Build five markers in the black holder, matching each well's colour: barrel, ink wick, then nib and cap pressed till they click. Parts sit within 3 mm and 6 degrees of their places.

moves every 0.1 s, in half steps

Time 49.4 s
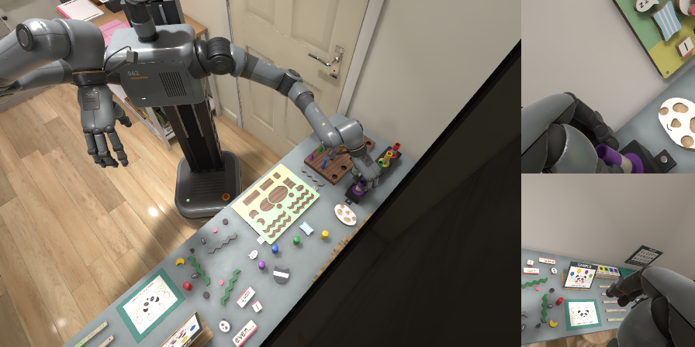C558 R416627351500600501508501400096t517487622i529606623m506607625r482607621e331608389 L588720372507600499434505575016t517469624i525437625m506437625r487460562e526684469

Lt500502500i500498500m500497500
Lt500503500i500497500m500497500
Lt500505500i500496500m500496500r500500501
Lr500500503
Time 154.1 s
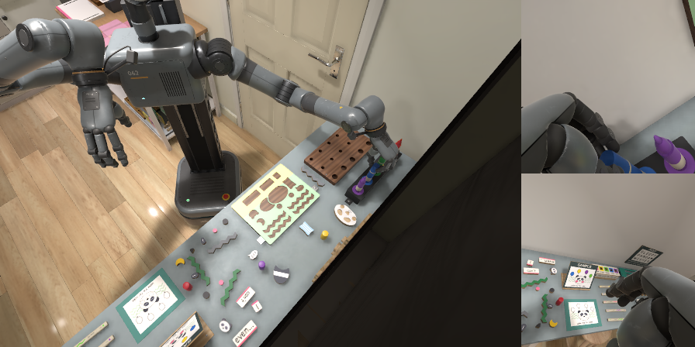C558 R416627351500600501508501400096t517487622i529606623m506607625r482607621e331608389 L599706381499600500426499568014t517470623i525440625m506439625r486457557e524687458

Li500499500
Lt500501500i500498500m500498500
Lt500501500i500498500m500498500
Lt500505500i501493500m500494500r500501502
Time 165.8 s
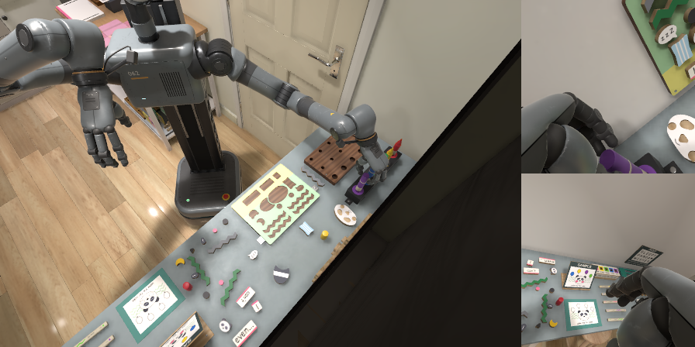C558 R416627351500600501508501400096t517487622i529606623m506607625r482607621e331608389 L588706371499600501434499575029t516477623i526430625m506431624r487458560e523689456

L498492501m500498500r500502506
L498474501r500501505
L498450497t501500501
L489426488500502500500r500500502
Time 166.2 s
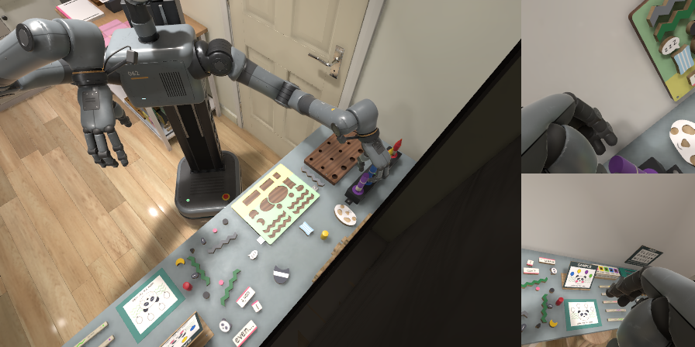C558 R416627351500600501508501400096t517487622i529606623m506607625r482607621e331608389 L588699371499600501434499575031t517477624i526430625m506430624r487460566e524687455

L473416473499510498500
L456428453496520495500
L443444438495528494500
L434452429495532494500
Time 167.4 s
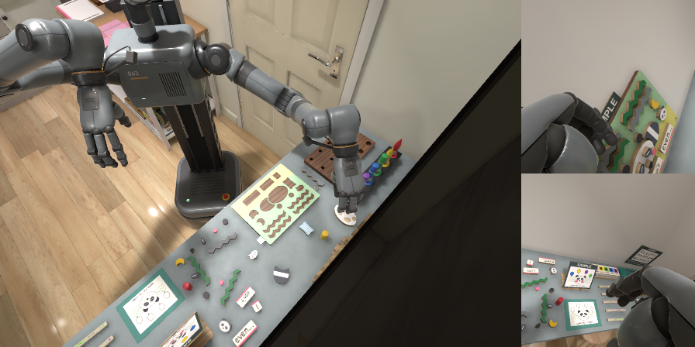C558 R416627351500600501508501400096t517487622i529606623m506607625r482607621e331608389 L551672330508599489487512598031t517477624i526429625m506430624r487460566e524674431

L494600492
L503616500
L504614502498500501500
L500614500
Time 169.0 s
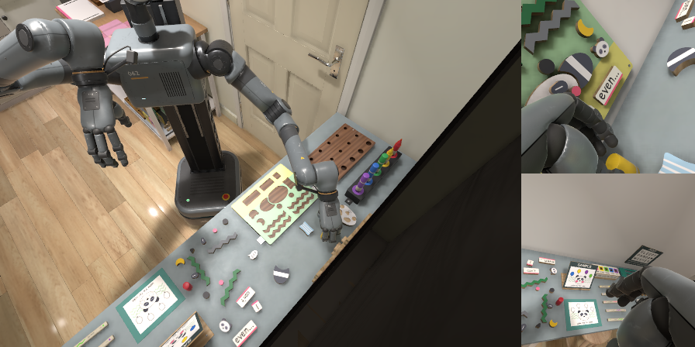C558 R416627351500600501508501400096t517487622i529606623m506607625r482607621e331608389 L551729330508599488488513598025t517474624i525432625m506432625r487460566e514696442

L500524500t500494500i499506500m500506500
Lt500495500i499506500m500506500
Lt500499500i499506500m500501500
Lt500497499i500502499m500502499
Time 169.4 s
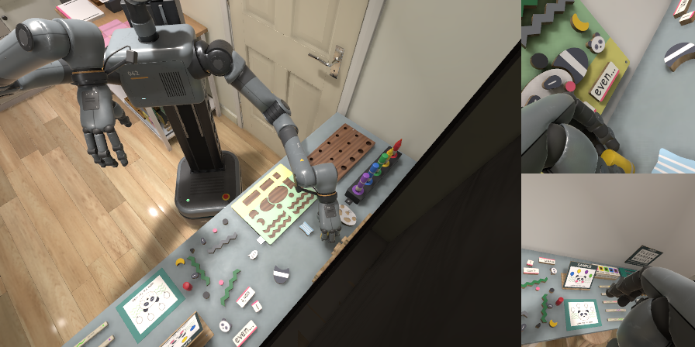C558 R416627351500600501508501400096t517487622i529606623m506607625r482607621e331608389 L551732330508599488488513598017t517471624i525438625m506436625r487460566e514697442

Lt500492498i500502499m500503498r500500498
Lt500493498i500501499r500500497
Lm500502499
Lt501495498r500500497
L500496500t501496499r500499498
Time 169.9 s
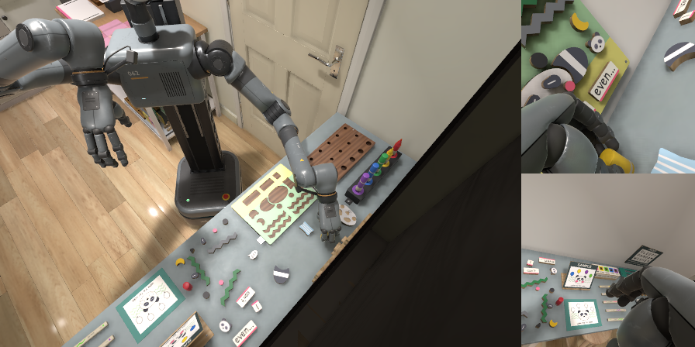C558 R416627351500600501508501400096t517487622i529606623m506607625r482607621e331608389 L551732330508599488488513598016t517469624i525437625m506436625r487460563e514697442

L500480500
L500458500
L498426501
L498400501
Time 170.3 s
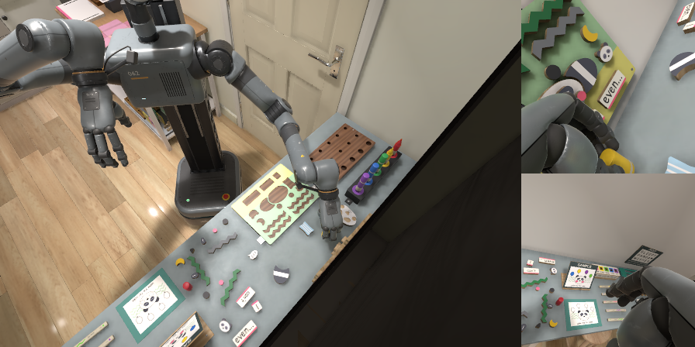C558 R416627351500600501508501400096t517487622i529606623m506607625r482607621e331608389 L551724330508599488488513598016t517470624i525437625m506436625r487459562e515695441

L498388501t500494499i500503499r500500499
L498386501m500503499
L500386500
L500386500
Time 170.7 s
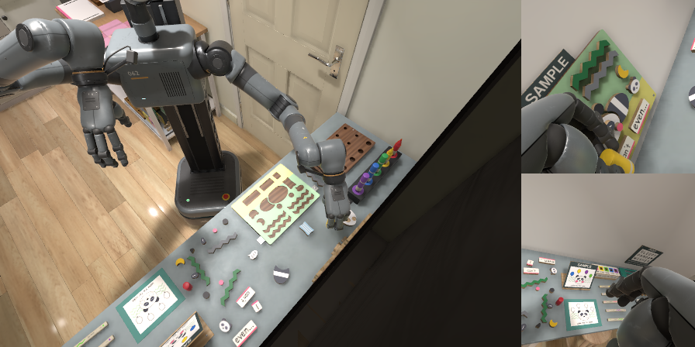C558 R416627351500600501508501400096t517487622i529606623m506607625r482607621e331608389 L551699330508599488488513598016t517470624i525438625m506436625r487459561e520687438

L501388502r500499499
L506392508500498500500
L527420530500490500500
L549454554501480502500
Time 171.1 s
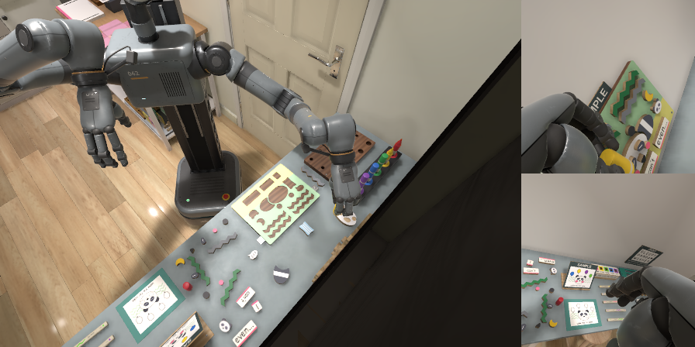C558 R416627351500600501508501400096t517487622i529606623m506607625r482607621e331608389 L553677332508599488485513598016t517469624i525438625m506436625r487458560e524678435

L565488569501474502500
L574506578498470501500
L575518579500470500500
L575518579501470502500
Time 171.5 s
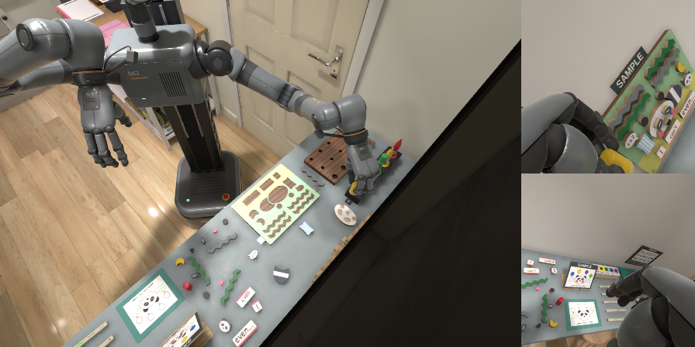C558 R416627351500600501508501400096t517487622i529606623m506607625r482607621e331608389 L567677347509599490467513593016t517469624i525438625m506436625r487458560e526680445

L575518579501470502500
L575518579501470502500
L575518579502470499500
L575518579502470499500
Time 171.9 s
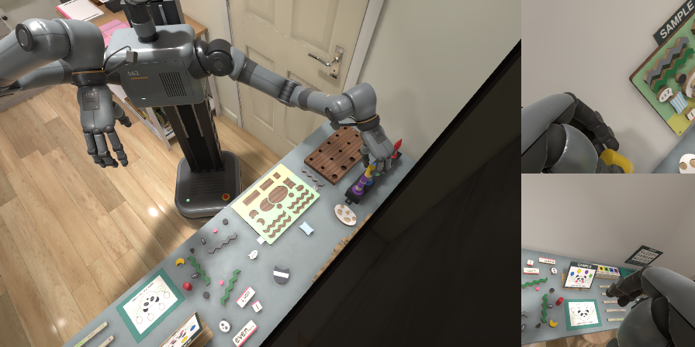C558 R416627351500600501508501400096t517487622i529606623m506607625r482607621e331608389 L585681366511599493444512582016t517469624i525438625m506436625r487458560e527683454

L575518579501470502500
L575518579501470502500
L575518579502470499500
L575518579502470499500e504494526
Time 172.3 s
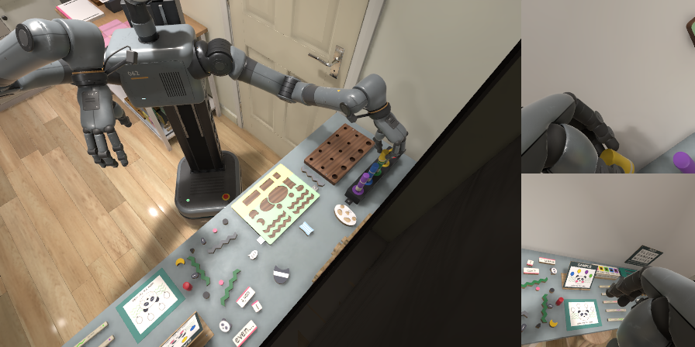C558 R416627351500600501508501400096t517487622i529606623m506607625r482607621e331608389 L602685384511599496427511568016t517469624i525438625m506436625r487458560e527684460

L575518579501470502500e505490524
L572516576501470502500
L556518560500476500500
L537518540502484499500
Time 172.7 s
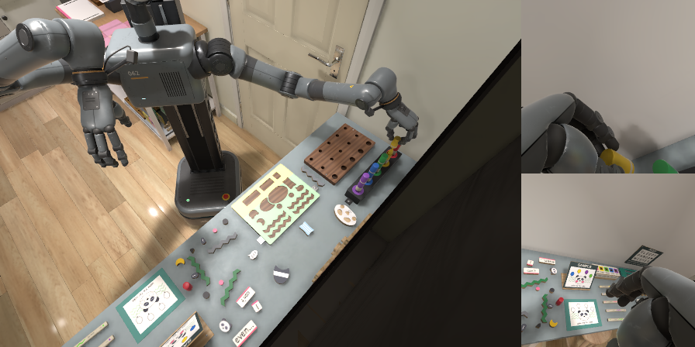C558 R416627351500600501508501400096t517487622i529606623m506607625r482607621e331608389 L615689398510599498415509552016t517469624i525438625m506436625r487458560e528682463

L521526522502490499500
L511528512
L504522505
L500508500
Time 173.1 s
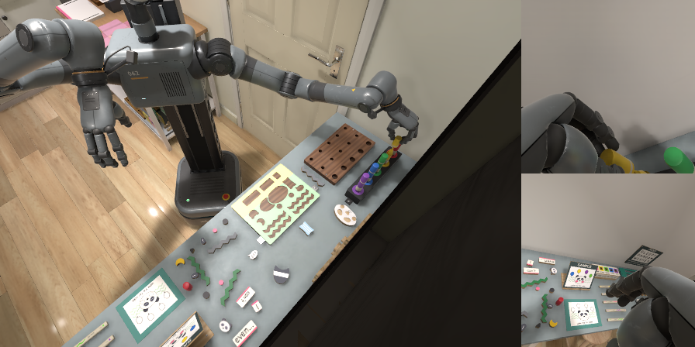C558 R416627351500600501508501400096t517487622i529606623m506607625r482607621e331608389 L620695403511599500412510547016t517469624i525438625m506436625r487458560e527683464

hold
L499498498
L499500498t501491497i500504499m500504499
L499508496503500500500t502482494i499508498m500508497
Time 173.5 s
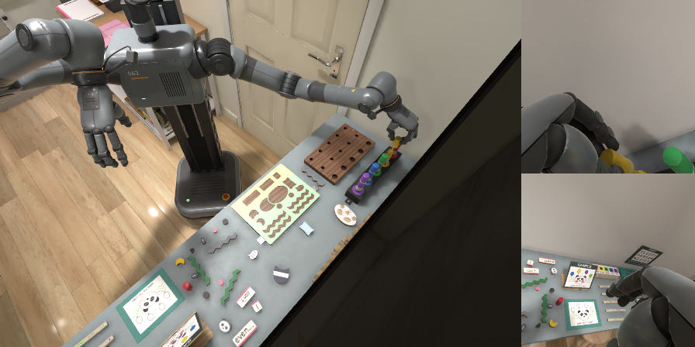C558 R416627351500600501508501400096t517487622i529606623m506607625r482607621e331608389 L620695403511599500412510547015t517469624i525438625m506437625r487458560e527683464

L499520496504500502500t503473490i499513496m500513495r500500499
L500532497504500502500t503471488i499515495m500514494r500500498
L500540497i499515494m500514494
L499536498r500499498
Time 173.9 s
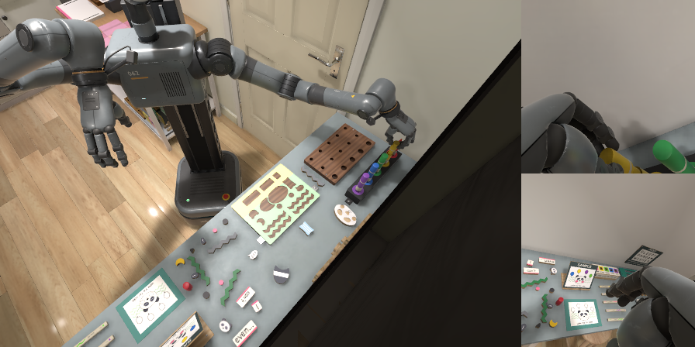C558 R416627351500600501508501400096t517487622i529606623m506607625r482607621e331608389 L619700402510600502412507547013t517467623i525438625m506437624r487458559e526684463

L500530500
L501534502
L501538502
L498544501
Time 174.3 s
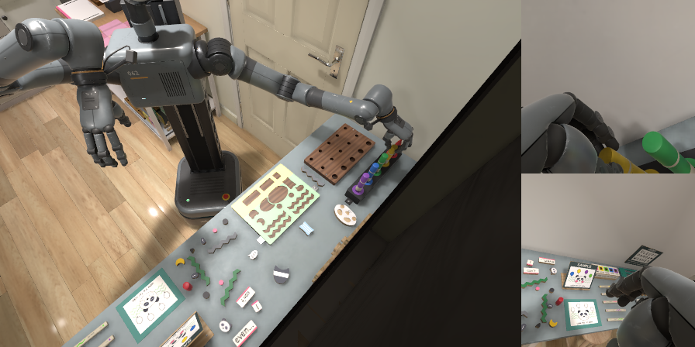C558 R416626351500600501508501400096t517487622i529606623m506607625r482607621e331608389 L620706402511599502412508547013t517467623i525438624m506437624r486457557e525686463

L501554502
L504554502
L504548502
L504528502
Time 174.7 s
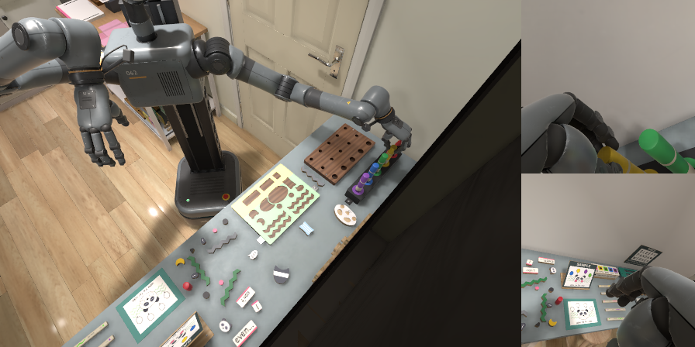C558 R414626351500600501508501400096t517487622i529606623m506607625r482607621e331608389 L619707402513599501413511547012t516466623i525438624m506437624r486457557e524687464

L504504502
L504488499
L502474499
L498474501
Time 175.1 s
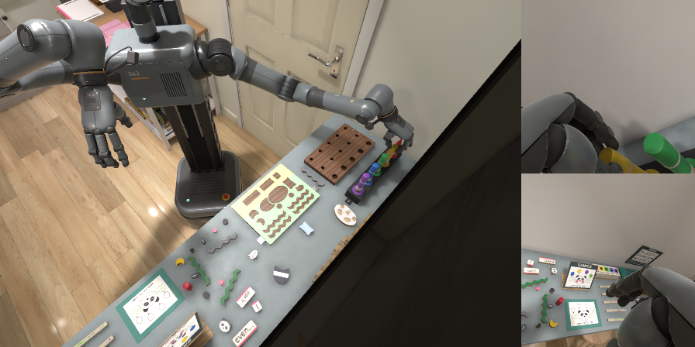C558 R416627351500600501508501400096t517487622i529606623m506607625r482607621e331608389 L620705402510600502412507547013t516466623i525438624m506436625r486457557e526686463

hold
hold
hold
hold
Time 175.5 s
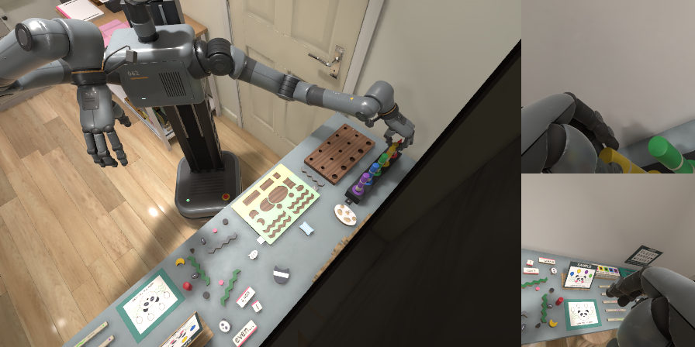C558 R416626351500600501508501400096t517487622i529606623m506607625r482607621e331608389 L619703402510599502412508547013t516466623i525438624m506436625r486457557e526685463

L500500500
hold
hold
L500508500
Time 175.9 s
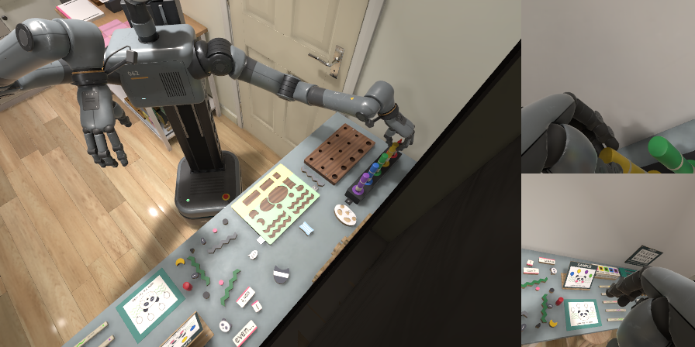C558 R416626351500600501508501400096t517487622i529606623m506607625r482607621e331608389 L619703402510599502412508547013t516466623i525438624m506436625r486457557e526685463

L500518500t503478492i499512497m500512495
L500518500t501491498i500505499m500505499
L500510500t500501500i500500499m500499500
Li500499500
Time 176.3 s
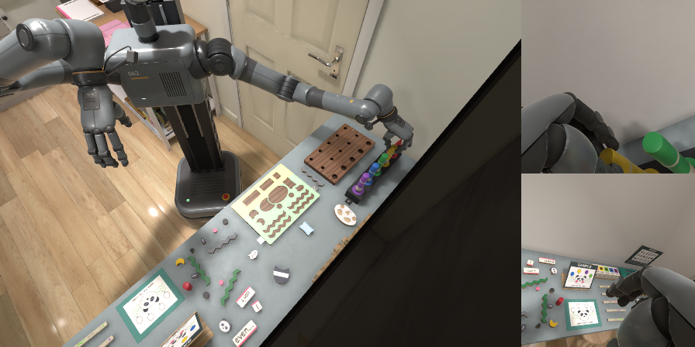C558 R416627351500600501508501400096t517487622i529606623m506607625r482607621e331608389 L619706402510600502412508547015t516468623i525437625m506436625r486457557e525686463

Lt500501500i500498500m500498500
Lt500501500i500498500m500498500
Lt500505500i500495500m500495500r500500501
Lt500508500i501493500m500493500r500501504
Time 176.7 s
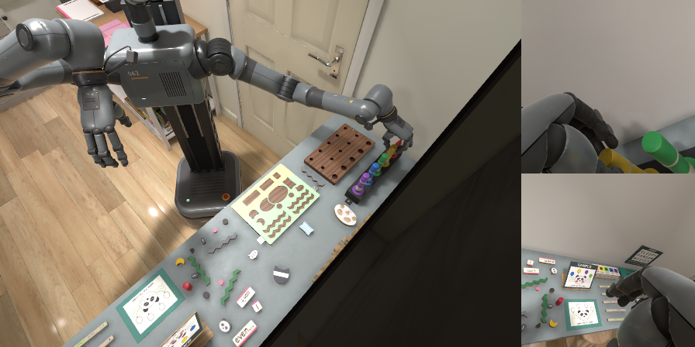C558 R416627351500600501508501400096t517487622i529606623m506607625r482607621e331608389 L619706402510600502412508547021t516471623i525434624m506432625r486457557e525686463

Lt500506500i500495500m500496500r500501505
L500496500i500499500m500499500r500501505
L500480500r500501505
L497460500r500501504
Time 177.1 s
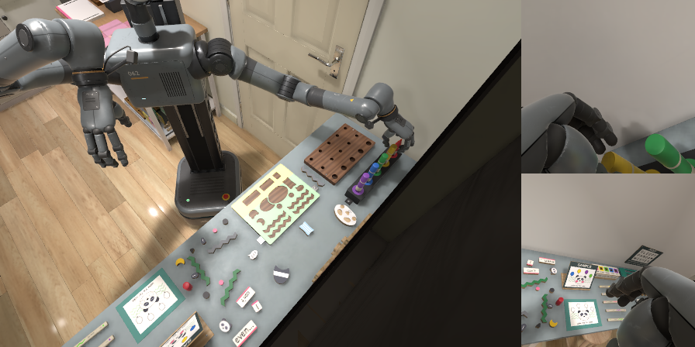C558 R416627351500600501508501400096t517487622i529606623m506607625r482607621e331608389 L619703402510599502412507547031t516476623i526430625m506429625r487459564e525686463

L484434492r500501503
L464424481500502500500m500501500
L441446466500510500500e502496506
L423482452501518502500
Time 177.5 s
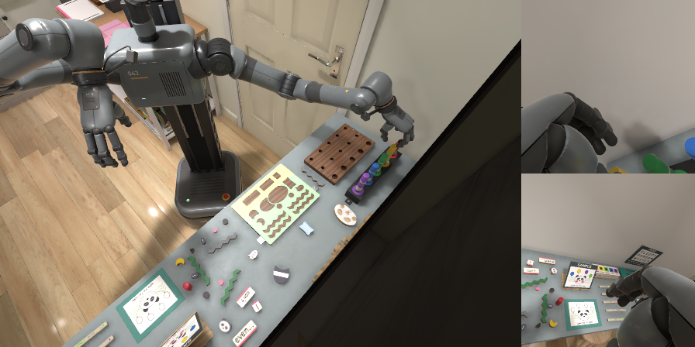C558 R416626351500600501508501400096t517487622i529606623m506607625r482607621e331608389 L610691397510599502415508552030t516477623i526430625m506430625r487460566e527683463

L411506446502522503500
L407514444502522503500
L405518441500520503500
L404518439500520503500
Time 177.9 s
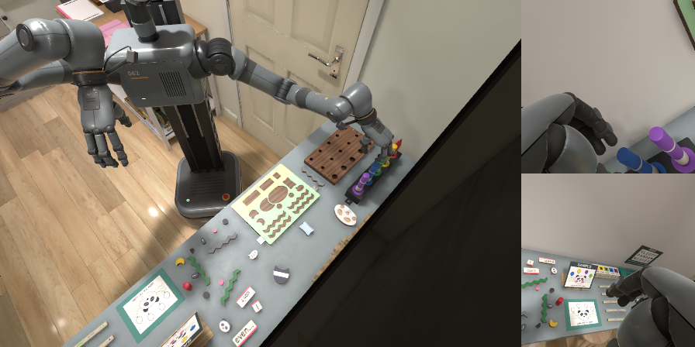C558 R416627351500600501508501400096t517487622i529606623m506607625r482607621e331608389 L593693386509600501423507563030t516477623i526430625m506430625r487460566e523689464

L403516442500520503500
L403516442501520502500
L403518442502518503500
L406518442501518504500
